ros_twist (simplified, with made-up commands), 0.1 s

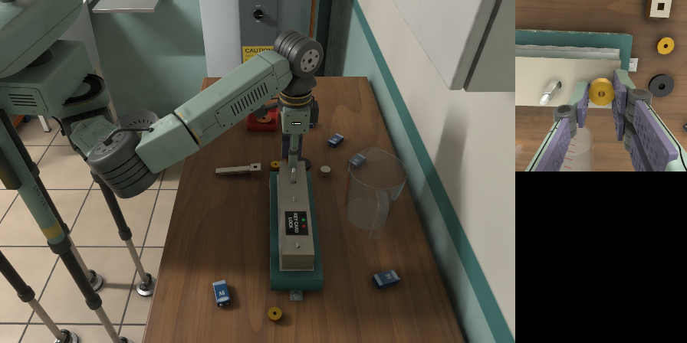R 729 -72 127, 0 0 -100, -12 99 0, 23. Base. Camera 730 -742 702, -9 73 -68, 99 10 -2

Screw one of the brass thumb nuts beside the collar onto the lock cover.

twist: {linear: {x: 0.002, y: 0.007, z: 0.000}, angular: {x: 0.00, y: 0.00, z: 0.00}}
gripper: {position: 0.013}
cmd_vel: {linear: {x: 0.000, y: 0.000}, angular: {z: 0.00}}
